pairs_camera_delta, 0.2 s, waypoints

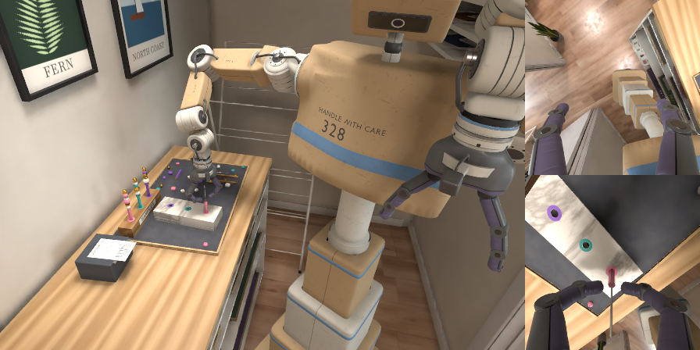R -202 89 1146, -4 84 54, 85 -26 46, 22, tips 0 -20 130, 0 19 130. L 246 84 458, -3 84 54, -76 -38 53, 126, tips 0 75 146, 0 -74 147. Base. Camera 806, 4 -84 -54

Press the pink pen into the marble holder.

R: position x=+1 y=+1 z=-2 grip=-10 thumb thumb_x=+0 thumb_y=+6 thumb_z=+0 index index_x=+0 index_y=-5 index_z=+0 | L: position x=+0 y=+0 z=+0 rotation rx=+0.0 ry=+0.0 rz=+0.1 | base forward=+0 left=+0 turn_left=+0.0
